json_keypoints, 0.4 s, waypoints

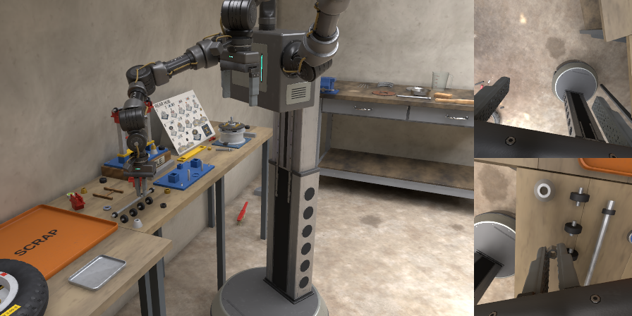R 543 -121 100, 1 0 -100, 78 -63 1, 12. L 448 375 540, 0 0 -100, 0 -100 0, 110. Base. Camera 1101 1276 785, -54 -76 -35, -81 58 0
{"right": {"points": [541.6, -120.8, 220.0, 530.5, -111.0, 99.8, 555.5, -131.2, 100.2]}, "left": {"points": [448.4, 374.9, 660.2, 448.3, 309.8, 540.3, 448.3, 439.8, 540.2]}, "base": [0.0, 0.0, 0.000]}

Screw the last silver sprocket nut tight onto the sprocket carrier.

{"right": {"points": [512.7, -209.6, 245.8, 503.2, -208.9, 125.8, 523.5, -209.8, 125.9]}, "left": {"points": [448.4, 374.3, 660.4, 448.4, 309.3, 540.5, 448.3, 439.3, 540.4]}, "base": [-0.1, 0.0, -0.001]}
